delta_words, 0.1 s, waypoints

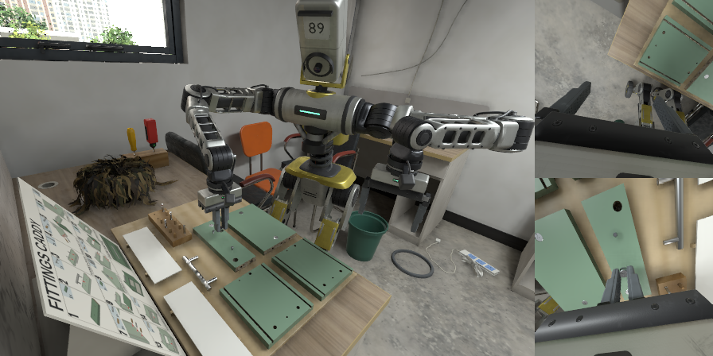R -106 461 631, 1 100 0, -79 1 -62, 13. L 310 342 537, 0 100 0, -84 0 55, 110. Base. Camera 533, 3 43 90, 100 -6 0

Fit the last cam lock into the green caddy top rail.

R right 13 up 2 near 20 cw 13 close 13 L right 0
